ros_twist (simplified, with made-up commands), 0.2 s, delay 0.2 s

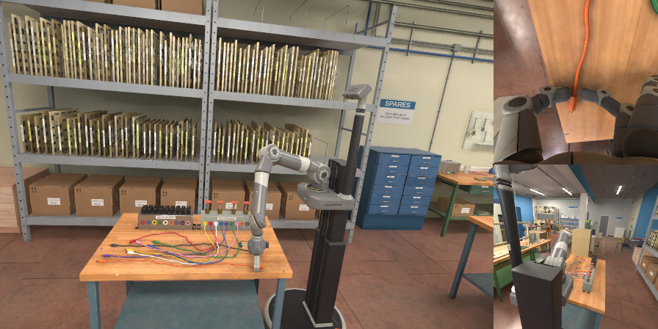R 486 287 9, -7 -4 -100, -16 -99 5, 16, tips 0 -21 157, 30 123 159, 0 19 160, -30 124 157. Base. Camera 830 1587 925, -18 -95 -24, -98 16 8

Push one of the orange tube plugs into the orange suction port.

twist: {linear: {x: 0.000, y: 0.000, z: 0.000}, angular: {x: 0.00, y: 0.00, z: 0.00}}
gripper: {position: 0.011}
thumb: {thumb_x: 0.000, thumb_y: 0.021, thumb_z: 0.000}
index: {index_x: 0.000, index_y: 0.000, index_z: 0.000}
middle: {middle_x: 0.000, middle_y: -0.023, middle_z: 0.000}
ring: {ring_x: 0.000, ring_y: 0.000, ring_z: 0.000}
cmd_vel: {linear: {x: 0.000, y: 0.000}, angular: {z: 0.00}}
